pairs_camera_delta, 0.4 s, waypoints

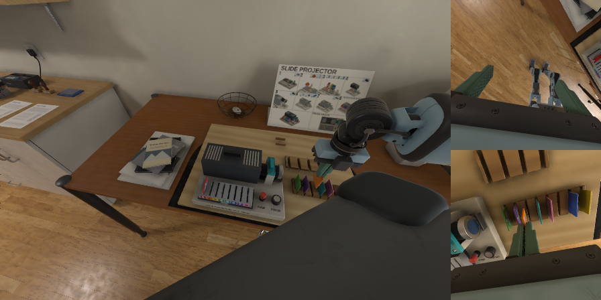R 304 73 476, 1 67 74, 98 14 -14, 2. L -396 37 129, 0 68 74, 91 -30 28, 110. Base. Head -24 47. Camera 521, 0 -68 -73

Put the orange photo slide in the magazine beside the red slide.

R: position x=-93 y=-31 z=-42 rotation rx=+1.5 ry=+0.0 rz=+0.0 grip=+2 | L: position x=+0 y=+0 z=+0 | base forward=+0 left=+0 turn_left=+0.0
